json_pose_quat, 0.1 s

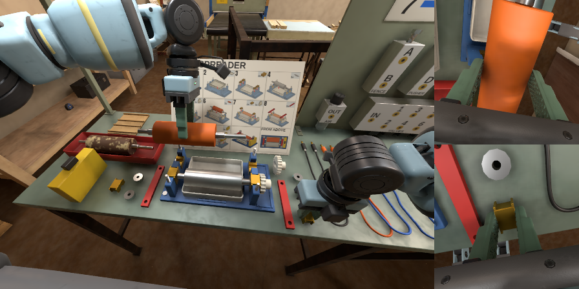R 379 -207 22, 1 -1 -100, 0 -100 1, 22. L 497 113 178, -33 1 -95, -95 0 33, 57. Base. Head 6 46. Camera 206 8 429, 69 7 -72, 10 -100 0
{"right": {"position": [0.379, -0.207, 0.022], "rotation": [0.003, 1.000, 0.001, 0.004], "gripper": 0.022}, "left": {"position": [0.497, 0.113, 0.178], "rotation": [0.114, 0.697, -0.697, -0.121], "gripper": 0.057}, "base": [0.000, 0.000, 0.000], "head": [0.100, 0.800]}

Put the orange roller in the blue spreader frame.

{"right": {"position": [0.378, -0.207, 0.022], "gripper": 0.000}, "left": {"position": [0.495, 0.064, 0.174], "rotation": [0.135, 0.692, -0.695, -0.141], "gripper": 0.047}}
